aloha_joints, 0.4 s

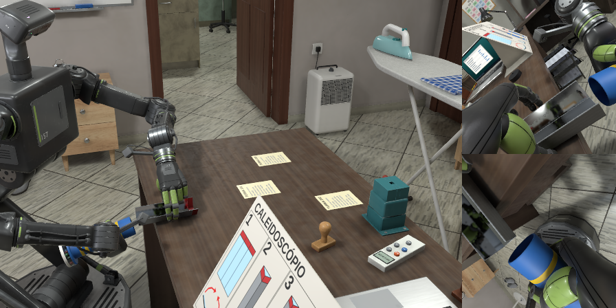R joints 60 59 -82 92 129 -74 59, 351 -165 -10, -64 77 -3, 24 16 -96, 14, tips 16 32 122, 21 62 124, 4 61 122, -12 59 119, -27 72 109. L joints 66 18 -74 94 54 -52 18, 505 -94 24, 12 -17 -98, -54 82 -21, 72, tips 15 0 124, 23 -87 126, 6 -87 126, -10 -41 66, -21 -39 59. Torso joints 287. Base. Camera 991 -1218 796, -23 87 -44, 97 26 0
[1.158, 0.322, -1.296, 1.644, 0.935, -0.903, 0.317, 0.75, 0.015, 0.000, 0.124, 0.023, -0.087, 0.126, 0.006, -0.087, 0.126, -0.010, -0.041, 0.066, -0.021, -0.039, 0.059, 1.040, 1.026, -1.425, 1.600, 2.250, -1.296, 1.033, 0.15, 0.016, 0.032, 0.122, 0.021, 0.062, 0.124, 0.004, 0.061, 0.122, -0.012, 0.059, 0.119, -0.027, 0.072, 0.109, 0.287, 0.000, 0.000, 0.000]

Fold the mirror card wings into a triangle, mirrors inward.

[1.131, 0.351, -1.290, 1.695, 0.866, -0.890, 0.386, 0.45, 0.015, -0.014, 0.124, 0.024, -0.075, 0.125, 0.006, -0.074, 0.125, -0.010, -0.040, 0.065, -0.021, -0.039, 0.059, 1.042, 1.025, -1.426, 1.601, 2.247, -1.298, 1.039, 0.00, 0.019, 0.051, 0.116, 0.020, 0.049, 0.120, 0.004, 0.061, 0.122, -0.012, 0.056, 0.118, -0.027, 0.070, 0.109, 0.287, 0.000, 0.000, 0.000]
